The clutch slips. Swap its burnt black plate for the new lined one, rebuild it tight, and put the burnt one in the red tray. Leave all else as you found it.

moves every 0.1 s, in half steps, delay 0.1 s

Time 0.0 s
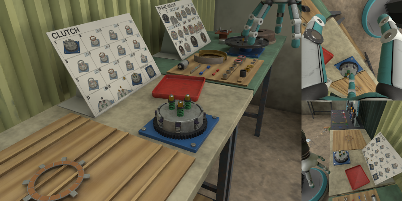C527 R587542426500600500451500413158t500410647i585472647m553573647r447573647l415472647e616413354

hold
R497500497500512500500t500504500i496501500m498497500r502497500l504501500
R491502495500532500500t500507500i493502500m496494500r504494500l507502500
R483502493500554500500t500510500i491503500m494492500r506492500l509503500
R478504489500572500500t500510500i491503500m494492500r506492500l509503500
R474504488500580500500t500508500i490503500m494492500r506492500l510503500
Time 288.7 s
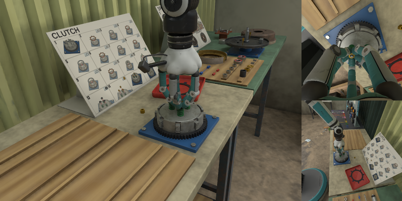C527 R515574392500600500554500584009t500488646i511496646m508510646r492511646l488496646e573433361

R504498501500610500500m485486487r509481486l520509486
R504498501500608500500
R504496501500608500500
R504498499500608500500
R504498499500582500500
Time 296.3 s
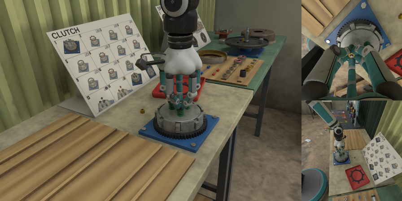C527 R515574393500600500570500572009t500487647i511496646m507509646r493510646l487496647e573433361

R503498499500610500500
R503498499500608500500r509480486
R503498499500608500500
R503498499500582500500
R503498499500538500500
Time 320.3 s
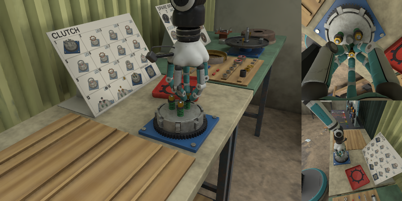C527 R522573402500600500554500584022t500481647i519494646m511515646r489515647l481494647e576432365

R502498501499396502500l501500500
R502498501500396500500
R502498501500394500500
R503500499500394500500
R504500501500396500500
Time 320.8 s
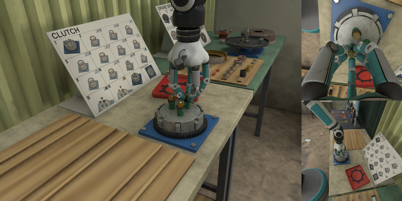C527 R522573402500600500462500593022t500481646i518495646m511515646r489515647l482494647e576432365

R502498501500396500500
R502498501499394502500
R503498499499394502500
R502498501502396501500
R502498501502396501500
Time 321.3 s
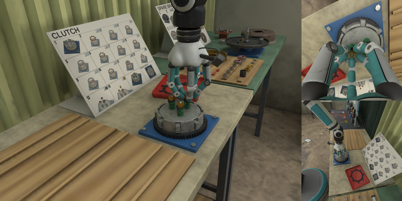C527 R522573402500600499402500521022t500481646i518495646m511515646r489515647l483494647e576432366

R503500499500396500500
R502500501500396500500
R502498501500394500500
R502498501500394500500
R502498501500396500500
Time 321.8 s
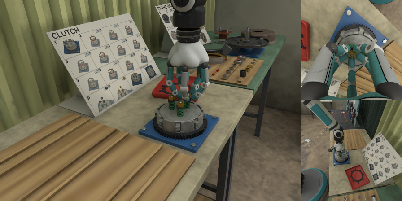C527 R522573402500600500427500432022t500481646i518495646m511515646r489515647l483494647e576433366

R502500501500396500500
R503500499500394500500
R503498499499394502500
R504498501499396502500
R504498501502416501500
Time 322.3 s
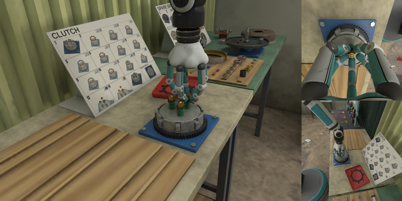C527 R521574402500600499515499401022t500481646i518495646m511515646r489515647l483494647e576433366

R502498501502454501500
hold
hold
R503500499500504500500t500501500m500499500r500499500l502500500
R503500499500506500500t500504500i496501500m498496500r503496500l505502500
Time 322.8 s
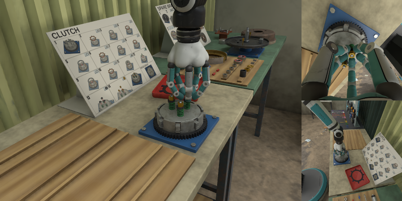C527 R522573402500600500552500415022t500481646i518495646m511515646r489515647l483494647e576432365

R503498499500510500500t500505500
R503498499500520500500t500505500i496501500m497496500r503496500l505502500
R503498499500538500500t500505500i496501500m497496500r503496500l506502500
R504498499500558500500t500500499i496501500m497496500r503495500l501500499
R504500499498582499500t500504498i496501498m497497498r502496498l506501497
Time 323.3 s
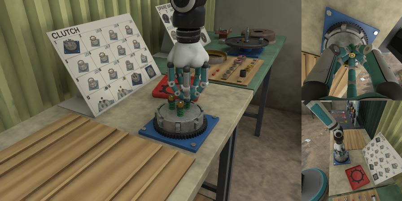C527 R521574402500600500537500407013t500486647i514495647m509511647r492512647l487496648e576432365

R504500501498600499500t500510494i489504493m492491492r507489492l514504491
R502500501500606500500t500515491i483506488m489486487r511484486l522507485
R502498501500608500500t500516491i482507487m488485487r512482485l524507484
R502498501500608500500
R502498501500610500500i483506488r510482486l524505484
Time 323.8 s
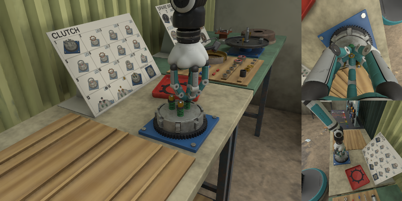C527 R522574402500600500452500412009t500487646i512496645m508509645r494511646l487497647e576433365

R503496499500610500500l523504485
R503496499500608500500r510481486
R503498499500608500500
R503496499500608500500
R503496499500608500500
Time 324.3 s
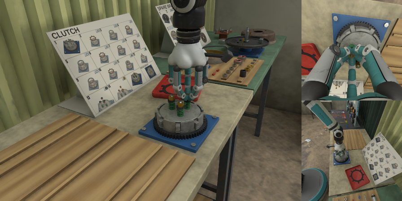C527 R522574402500600500400500493009t500487646i512496645m508509645r494511646l487497647e576433365

R502498501499610502500
R503498499499610502500i483505489m487487488r509481486
R503496499498608499500
R503498499498608499500
R503498499500608500500
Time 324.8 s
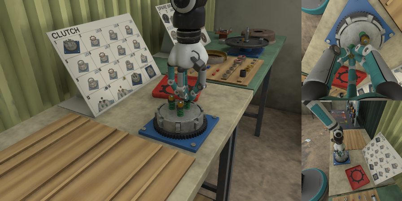C527 R522574402500600500441500580009t500488646i512497645m507510646r493511646l487497647e576433365

R503496499500610500500
R503498499499610502500
R503498499499608502500
R503496499500608500500
R503498499500608500500
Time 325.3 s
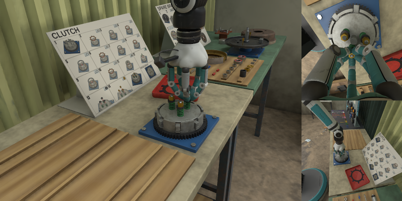C527 R522574402500600500536500593009t500488646i512497645m507510646r493511646l487497647e576433366

R503498499500608500500i483504489r509479485
R503496499500610500500
R503498499500610500500
R503498499500608500500
R503496499500608500500
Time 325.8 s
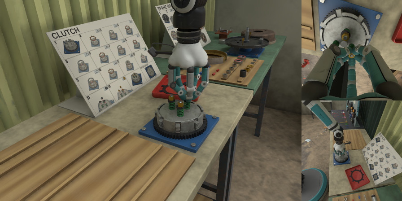C527 R522574402500600500598500520009t500487646i512496645m507510646r493511646l487496647e576433366

R503498499500580500500
R503498499500538500500
Rm488487489l524505484
hold
Rt499514491i484504490m488488490r510482486l523505485
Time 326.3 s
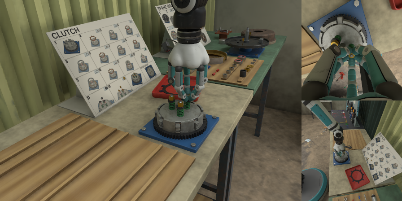C527 R522574402500600500593500464009t500487646i512496645m507510645r493510646l487496647e576433366

Rt500507496i492502496m494494496r504490494l511503494
R503496499500496500500t500499500i499500500m500499500r500500501l500501500
R502496501500492500500i501500500m500501500r499500500l499500500
R502498501500488500500m500501499r500500499
R501500498500476500500t500500499i500500499m500501499r500500499l500500499
R501498498500458500500t500499499i501499499m501501499r499501499l499499499
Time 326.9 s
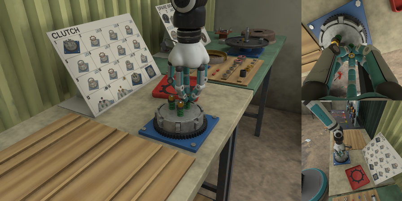C527 R522574402500600500595500469013t500485647i514496646m508511646r492512647l485496648e576433366

R502498501500434500500t500497499i503498499m502502499r498503499l497499499
R502498501500412500500t500497500m502502500r498503500l497499500
R502498501500400500500
R502498501500396500500i501500501
R502498501499394502500m500501501l499499500
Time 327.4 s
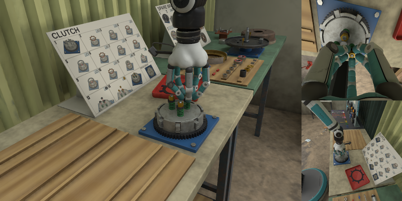C527 R522574402500600500595500533019t500482646i517494645m510514645r490514646l483495647e576433365

R502498501499394502500m500501501r499500500
R504498501500396500500
R504498499500396500500
R503498499500396500500
R502498501500394500500
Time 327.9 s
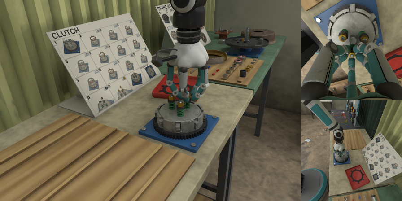C527 R522574402500600500527500596020t500482646i517495646m511515646r489515646l482494647e576433365

R502498501499394502500
R502500501499396502500
R502498501500396500500
R502498501500394500500
R502498501500394500500
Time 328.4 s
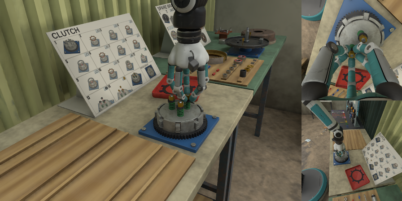C527 R522574402500600500436500577020t500482646i517495646m511515646r489515646l482494647e576433366

R502500501500396500500
R502498501502396501500
R503498499500396500500
R503498499500396500500
R502498501500394500500
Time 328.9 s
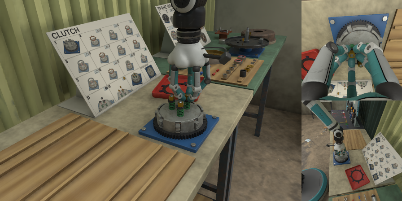C527 R522574402500600500400500491020t500482646i517495646m511515646r489515646l482494647e576433365

R502498501500394500500
R502498501499396502500
R502500501499396502500
R504498501500396500500
R503498499502394501500
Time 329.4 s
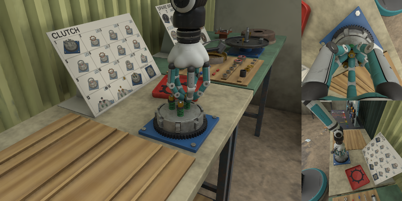C527 R522574402500600499451499413020t500482646i517495646m511515646r489515646l482494647e576433366

R503498499502394501500
R502498501500396500500
R502498501500402500500
R502498501500438500500
hold
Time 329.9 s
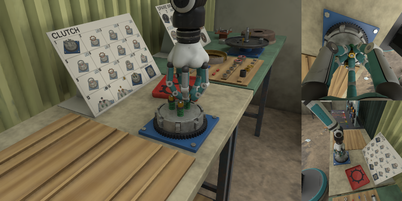C527 R522574402500600500543500410020t500482646i517495646m511515646r489515646l482494647e576433365

hold
R502500501499500502500
hold
R504498499500500500500
hold
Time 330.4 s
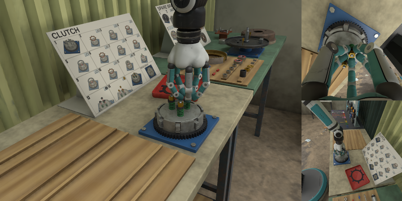C527 R522574402499600500552500414020t500482646i517495646m511515646r489515646l482494647e576433366

R502498501
Rt500501500m499499500l502501500
R502498501500502500500t500505500i496501500m497496500r502497500l505502500
R502498501500506500500
R502498501500510500500t500505500i496501500m497496500r503497500l505502500
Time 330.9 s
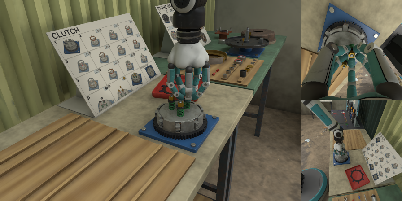C527 R522574402500600500551500414018t500483647i517495646m510514647r490514646l484495647e576433365

R502498501500518500500t500499500i496501500m497496500r503496500l505502500
R503498499500538500500i501500500m500500499l501500499
R503498499500558500500t500504498i497501498m497496497r501498498l505501497
R502500501500582500500t500510495i489504493m492489492r506491493l513503492
R502500501500600500500t500516492i481506488m488484488r510486488l520506487
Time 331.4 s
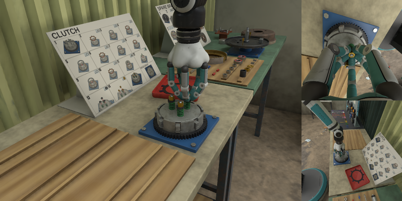C527 R522574402500600500525500403012t500484647i514495647m508511647r493511647l486496647e576433365

R502498501500608500500t500516491i480506487m487482486r511484487l522506485
R502498501500608500500m488483487l522505486
R502498501500608500500i482505488r510484488
R502496501499608502500l522504486
R502498501499608502500
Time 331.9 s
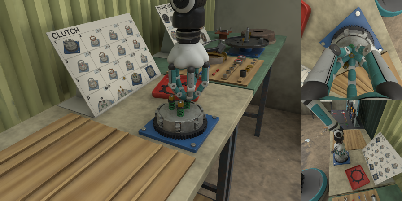C527 R522574402500600500435500424009t500487646i512496645m507509646r493510645l488498646e576433365

R502498501500610500500
R502498501500610500500
R502498501500608500500
R504498501498608499500t500516490m487485487l522503486
R502498501498608499500
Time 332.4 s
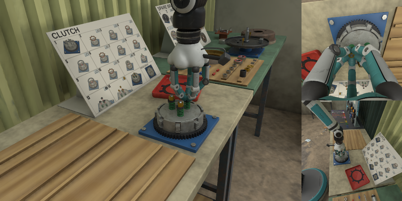C527 R522574402500600500401500513009t500487646i512496645m507509646r494510645l488498646e576433365

R503498499500610500500
R503498499502610501500
R503498499499608502500
R503496499499608502500
R503498499500608500500
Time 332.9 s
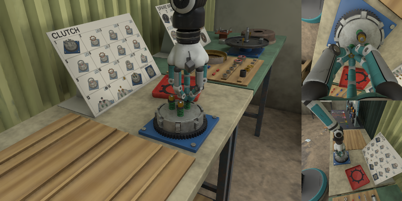C527 R522574402500600500458500591009t500487646i512496645m506510646r494510645l487498646e576433366

R503498499500608500500
R503496499500610500500
R502498501500610500500i483505489m488484488r509484489l523502486
R502498501500608500500
R503496499500608500500
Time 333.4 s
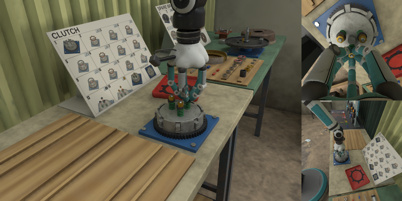C527 R522574402500600500554500584009t500487646i512497645m506510646r494510645l487498646e576433366

R503498499500608500500
R502498501500608500500
R502498501500610500500
R502498501500610500500
R502498501502580501500
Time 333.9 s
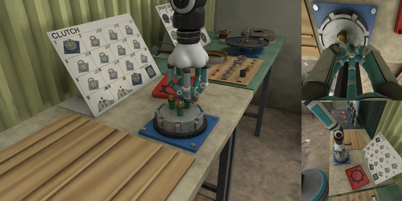C527 R522574402500600500600500500009t500487646i512497645m506510646r493510645l488497647e576433366

R502498501502538501500
hold
hold
Rt500517490i483504490r508484489
hold
hold
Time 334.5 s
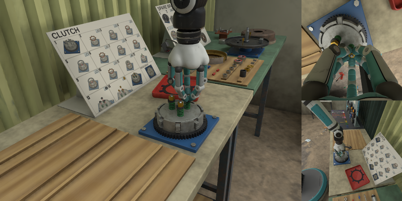C527 R522574402500600500593500464009t500487646i512497646m506510646r493510645l488497647e576433366

hold
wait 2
R501498503500498500500t500512493i487502493m491489492r506489493l517502491
R501498503500496500500t500504498i496501498m497497498r502497498l505501498
R502498501500492500500t500499500i501500500m501500500r500500499l500500499
R502498501499484502500m501500500r500500499l500500499
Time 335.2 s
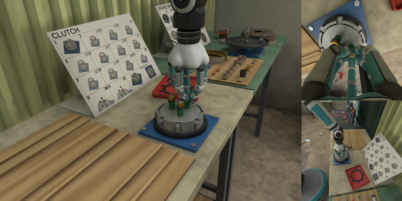C527 R522574402500600500594500466010t500486647i512497646m506511646r493511646l487497647e576433366

R502500501499468502500t500499499m501500499r500500499l500499499
R502498501500450500500t500499500i501499500l500499500
R502498501500426500500t500497500i503498500m502502500r499502500l497499500
R502498501500406500500t500497500m502502500r499503500
R502498501500396500500t500498500r499503500
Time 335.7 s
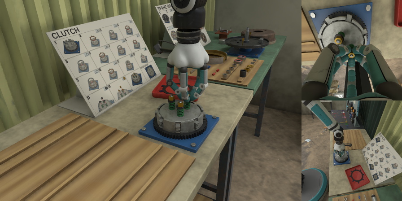C527 R522574402500600500600500503015t500484647i515496646m508513646r491512646l485496647e576433366

R503498499500394500500r499501500l499500500
R503500499500396500500m501501500l499499500
R502498501500396500500m501501500
R502498501500394500500i501499500m501501500r500500501
R504498501499394502500l500499500
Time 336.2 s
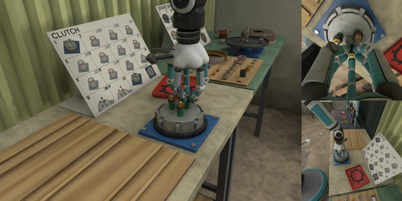C527 R522574402500600500555500584020t500482647i517495646m510514646r490514646l482495647e576433366

R504498501499396502500m501500500r500500501
R502498501500396500500
R502498501500396500500
R503500499500394500500
R503498499500394500500
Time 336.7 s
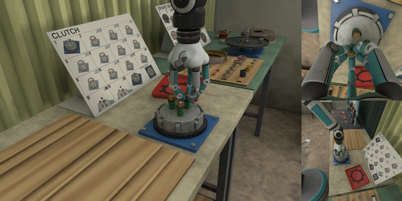C527 R522574402500600500462500593020t500482647i517494646m511515646r490515647l482494647e576433366

R502498501500396500500
R502498501500396500500
R502500501500396500500
R502498501500394500500
R502498501499394502500
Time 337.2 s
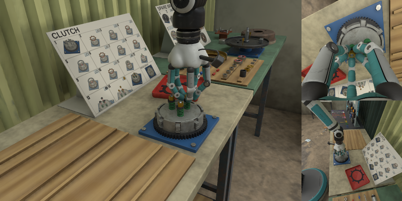C527 R522574402500600500402500521020t500482647i517494646m511515646r490515647l482494647e576433366

R502498501499396502500
R503498499502396501500
R503498499502394501500
R503498499500394500500
R504498501500396500500
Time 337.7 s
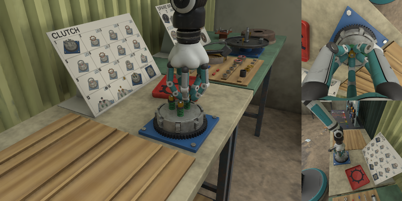C527 R522574402500600500427500431020t500482647i517494646m511515646r490515647l482494647e576433366

R502498501500396500500
R502498501500396500500
R502500501500396500500
R502500501499396502500
R502498501499414502500
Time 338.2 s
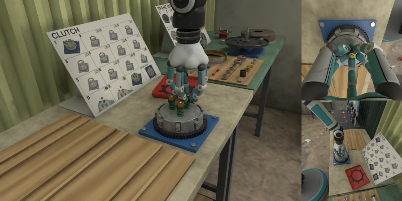C527 R522574402500600500515500401020t500482647i517494646m511515646r490515647l482494647e576433366

R504498501502454501500
hold
R503498499
hold
hold
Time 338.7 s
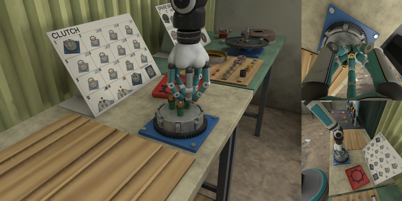C527 R522574402500600500552500414020t500482647i517494646m511515646r490515647l482494647e576433366

R502498501500502500500t500502500m499499500r501498500l502500500
R502498501498504499500t500505500i496501500m497496500r503495500l505502500
R502498501498510499500t500505500
R502498501500520500500t500505500m497496500r504495499l506502499
R502496501502538501500t500502500i496502500m500499500r501499499l506502499
R502498501500558500500t500500499i496502500m500500499l501500499
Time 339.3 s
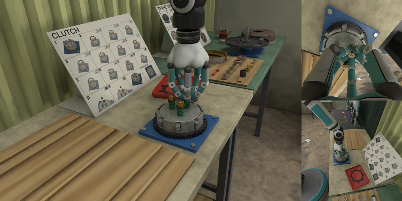C527 R522574402500600500545500410013t500486647i514495646m509512647r492512648l486496647e576433366

R502498501499582502500t500505497i496502497m496495496r504493496l506501496
R503498499500600500500t500511494i488504492m490488492r509487492l513503492
R503498499500606500500t500516492i481506487m487483488r513481487l520505487
R502498501500608500500t500516491i480507486m487482487r513481486l521506486
R504498501500610500500
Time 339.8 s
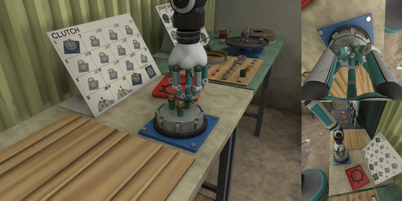C527 R521574402500600500470500404009t500487647i513495646m508511646r493510647l489496646e576433366

R504498501500610500500
R503496499500608500500r513483486l519506487
R503496499500608500500
R502498501500608500500
R502498501499608502500
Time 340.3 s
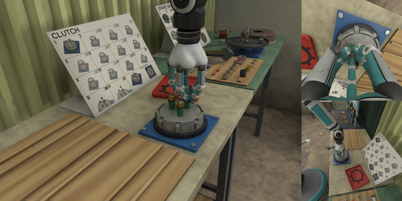C527 R522574402500600500404500474009t500488647i513495646m508511646r493510647l489497646e576433366

R502496501499610502500
R502496501500610500500
R500498500498608499500
R500498500500608500500
R500496500500608500500
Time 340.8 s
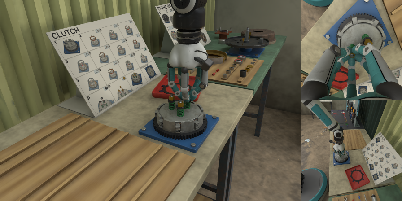C527 R522574402500600500426500567009t500488647i513495646m508510646r493509647l489497646e576433366

R500498500500608500500
R500498500499610502500
R500496500499610502500
R500498500500608500500i480507486m489482487l519505488
R499498502500608500500
